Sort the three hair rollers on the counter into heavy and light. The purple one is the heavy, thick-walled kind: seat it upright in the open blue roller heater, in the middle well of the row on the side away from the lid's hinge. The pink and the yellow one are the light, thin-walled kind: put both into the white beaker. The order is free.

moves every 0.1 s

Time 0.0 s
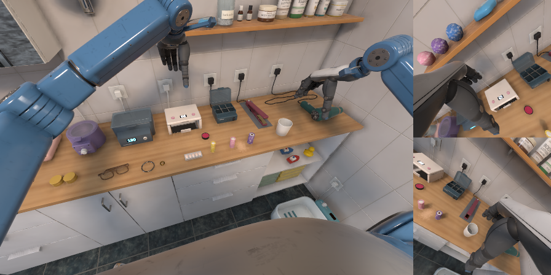C545 R614602401500600500472500596136t521485675i530648677m506649678r482650673l460647646e668588282 L475579422500600500528500404137t522515675i530351677m506351678r482350673l460353646e401559325

R499498498 L499499498
Ri499500500m500497500
Ri497500500m500473498r500485502l500497502
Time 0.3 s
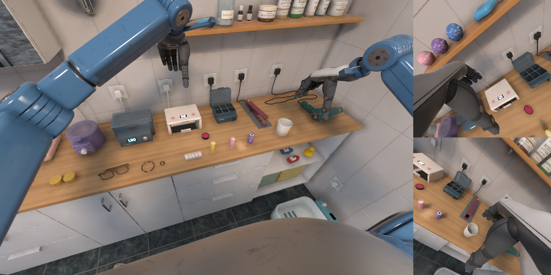C545 R613602401500600500472500596136t521485675i530648677m506648678r482650673l460647646e668588282 L475579422500600500528500404137t522515675i530351677m506351678r482350673l460353646e400559325

Ri494500500m501438479r501441491l502469509
Ri493500499m502424446r502417458l509424494
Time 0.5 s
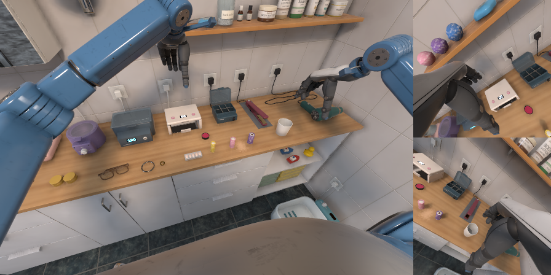C545 R613602401500600500472500596126t521485675i527648677m506615673r482625674l461637651e668588282 L475579422500600500528500404137t522515675i530351677m506351678r482350673l460353646e401559325

Rm503446440r503431425l510415454
Rm502478458r502470436l506447436
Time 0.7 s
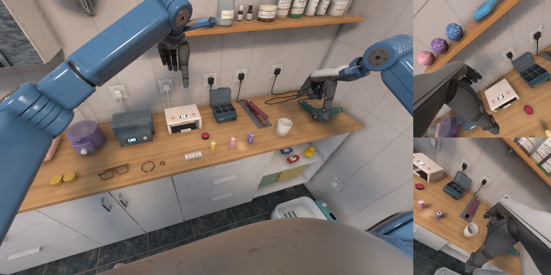C545 R614602401500600500472500596099t521484675i522644678m508566627r484562628l468568637e668588282 L475579422500600500528500404137t522515675i530351677m506351678r482350673l460353646e400559325

Rl501486452
Rm500499491r501500492l500500482
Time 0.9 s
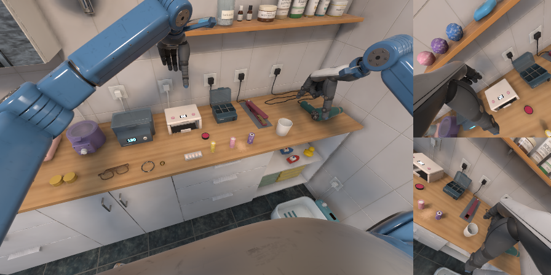C545 R614602401500600500472500596097t521484675i522643678m509562612r485557597l469554593e668588283 L475579422500600500528500404137t522515675i530351677m506351678r482350673l460353646e400559325

Ri500501500m500500494r501500497l501502492
R494501499t500503501i500498500
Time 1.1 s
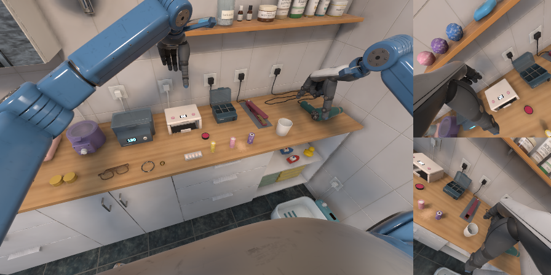C545 R613602401500600500472500596097t521484675i522643678m509562607r486557595l469554588e668588282 L475579422500600500528500404137t522515675i530351677m506351678r482350673l460353646e401559325

R485506498t500507501i500494500
R475510498t500510501i500491500
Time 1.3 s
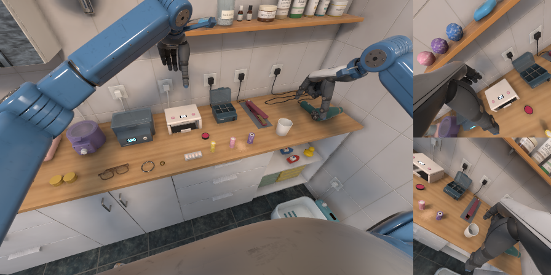C545 R611603401500600500472500596092t522488676i522640678m509562606r486557594l470556585e668587283 L475579422500600500528500404137t522515675i530351677m506351678r482350673l460353646e400559325

R468513498t500510501i500491500
R465514499t500510500i500491500
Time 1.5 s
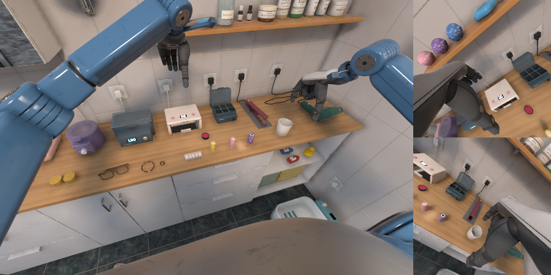C545 R605606401500600500472500596081t522495677i522633678m509562606r486557594l470556585e668585284 L475579422500600500528500404137t522515675i530351677m506351678r482350673l460353646e400559325

R464515499t500510500i500490500
R464515499t500511500i500490500e503472511
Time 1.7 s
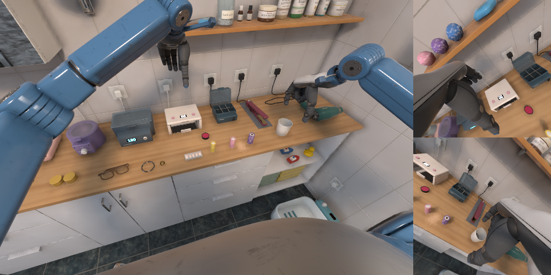C545 R598610401501600499472501596071t522502677i522627678m509562606r486557594l470556585e669581286 L475579422500600500528500404137t522515675i530351677m506351678r482350673l460353646e401559325

R463514499t499510500i499490500e503461514
R468512498t499511500i499490500e503459512
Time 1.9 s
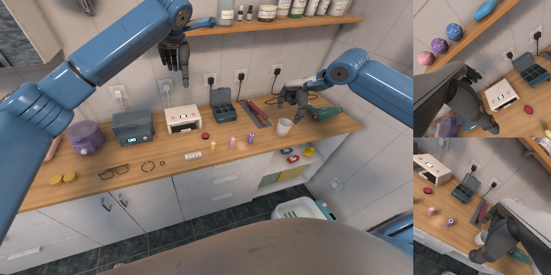C545 R590613402501600499472501596062t521508677i522621678m509562606r486557594l470556585e669573289 L475579422500600500528500404137t522515675i530351677m506351678r482350673l460353646e401559325

R476508498t500510500i500495500
R483506498t500510500i500495500
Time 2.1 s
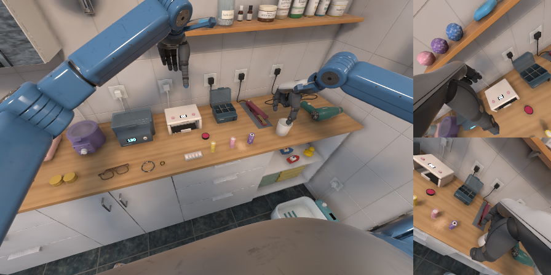C545 R586616401501600499472501596052t521515677i521615678m509562606r486557594l470556585e670565291 L475579422500600500528500404137t522515675i530351677m506351678r482350673l460353646e401559325

R484506499t500502500i500495500m500500499r500500499l500500499
R482508498t501514499i501481498m500500496r500501496l500500497
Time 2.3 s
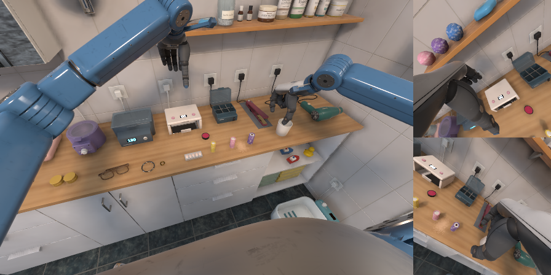C545 R583617402500600499472501596046t521519677i521613678m509562606r486557594l470556585e669568293 L475579422500600500528500404137t522515675i530351677m506351678r482350673l460353646e401559326

R475510499t500500499i500499500m500500499r499500500l500500499
R467513499t500503500i501500500m500500501
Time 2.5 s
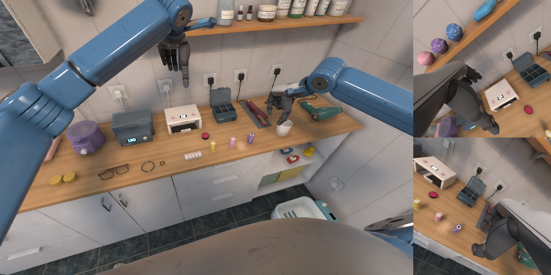C545 R578619402500600500473500596035t522526676i522603677m509562603r486557592l470556583e666576295 L475579422500600500528500404137t522515675i530351677m506351678r482350673l460353646e401559326

R462514499t500496501i500509501r500500502l501500502
R462514499t500499500
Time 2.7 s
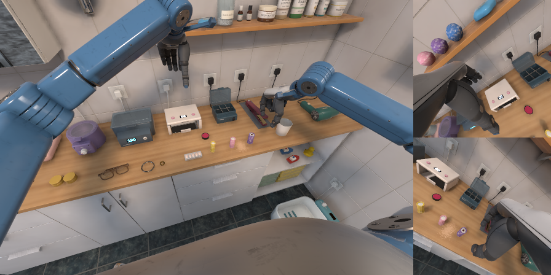C545 R571623402499600500472500596041t521523677i522609678m509562605r486557593l470556584e661586300 L475579422500600500528500404137t522515675i530351677m506351678r482350673l460353646e401559325

R463515498501499499500i499503500
R463516498 L500498498
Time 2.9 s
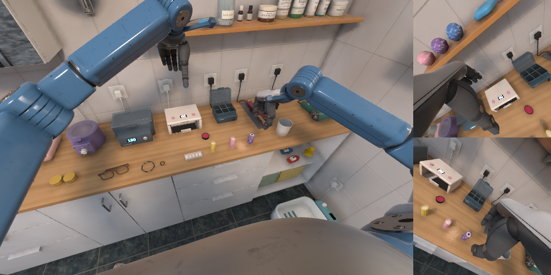C545 R564626402500600500472500596043t522522676i522611678m509562605r486557594l470556585e657593304 L475579422500600500528500404137t522515675i530351677m506351678r482350673l460353646e401559325

R464516498
R465516498
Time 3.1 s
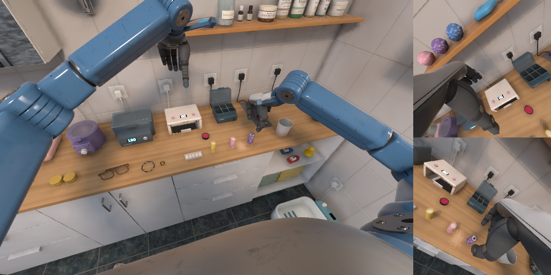C545 R557630402500600500472500596043t521522676i521612678m509562605r486557594l470556585e651600308 L475579422500600500528500404137t522515675i530351677m506351678r482350673l460353646e401559325

R465517499
R466519499
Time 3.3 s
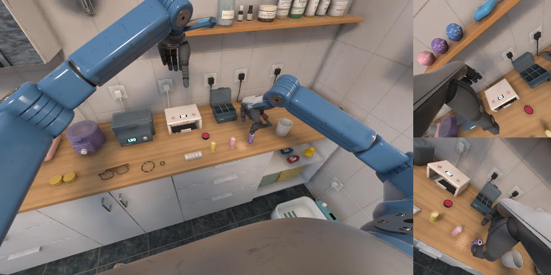C545 R550633402500600500472500596043t521522676i521612678m509562605r486557594l470556585e646605312 L475579422500600500528500404137t522515675i530351677m506351678r482350673l460353646e401559325

R467521499
R470521498
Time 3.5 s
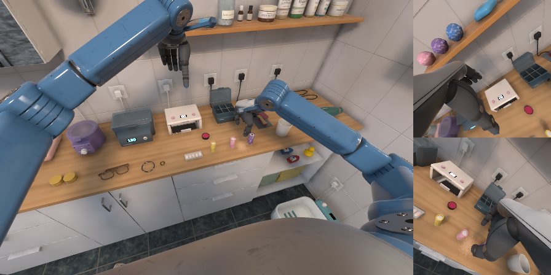C545 R543638402500600500472500596044t521522676i521612678m509562605r486557594l470556585e641610314 L475579422500600500528500404137t522515675i530351677m506351678r482350673l460353646e401559325

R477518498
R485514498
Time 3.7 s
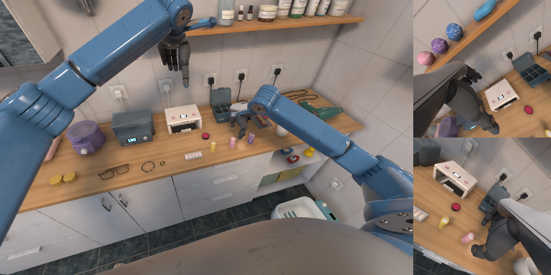C545 R538642402501600500472500596044t521522676i521612678m509562605r486557594l470556585e637614315 L475579422500600500528500404137t522515675i530351677m506351678r482350673l460353646e401559325

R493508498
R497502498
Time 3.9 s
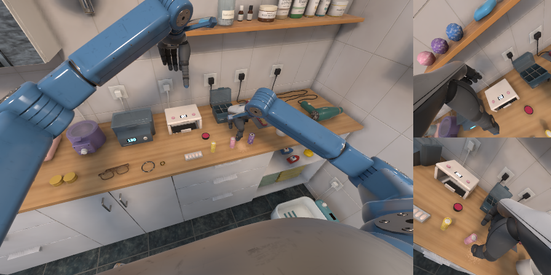C545 R536644402500600500472500596044t521522676i521612678m509562605r486557594l470556585e636616315 L475579422500600500528500404137t522515675i530351677m506351678r482350673l460353646e401559325

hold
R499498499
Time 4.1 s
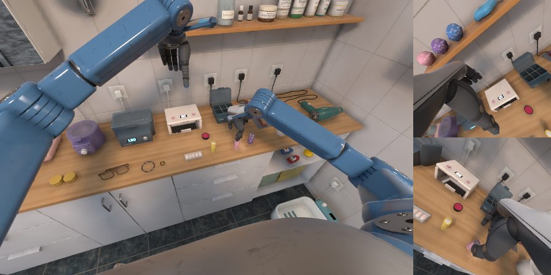C545 R536644402500600500472500596044t521522676i521612678m509562605r486557594l470556585e636616315 L475579422500600500528500404137t522515675i530351677m506351678r482350673l460353646e401559325

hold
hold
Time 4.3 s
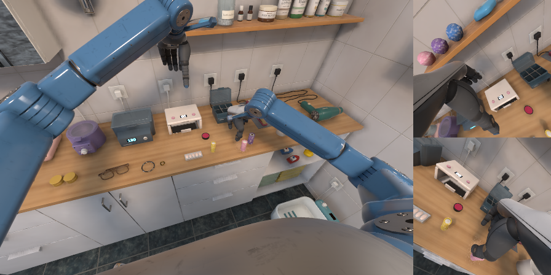C545 R536644402500600500472500596044t521522676i521612678m509562605r486557594l470556585e636616315 L475579422500600500528500404137t522515675i530351677m506351678r482350673l460353646e401559325

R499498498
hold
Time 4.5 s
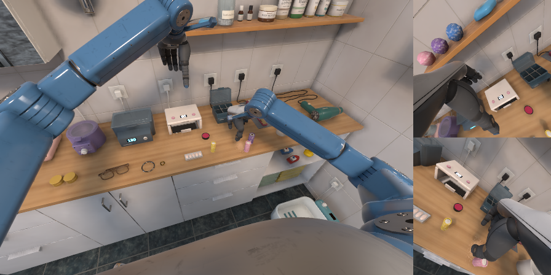C545 R536644402500600500472500596044t521522676i521612678m509562605r486557594l470556585e636616315 L475579422500600500528500404137t522515675i530351677m506351678r482350673l460353646e401559325

hold
hold
R506498496t500503500i500498500
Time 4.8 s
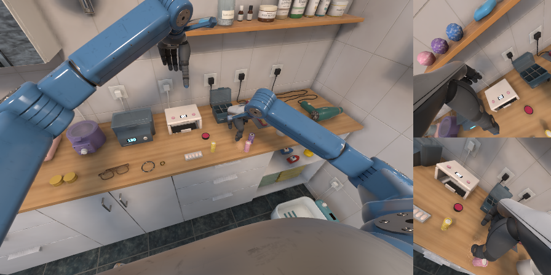C545 R536644402500600500472500596044t521522676i521612678m509562605r486557594l470556585e636616315 L475579422500600500528500404137t522515675i530351677m506351678r482350673l460353646e401559325

R514498493t500506500i500495500
R525498489i500495500
